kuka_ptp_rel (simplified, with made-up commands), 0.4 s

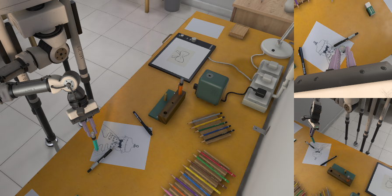R joints 82 92 -79 141 74 -83 -114, 637 -71 992, 47 -5 -88, -11 -99 0, 16. Torso joints 649. Base. Camera 1197 -262 1825, -50 43 -75, 64 77 1

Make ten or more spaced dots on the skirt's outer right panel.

PTP_REL {A1 -1.93, A2 0.15, A3 -0.42, A4 -0.08, A5 -0.61, A6 -0.44, A7 1.80}
GRIP(5.8)
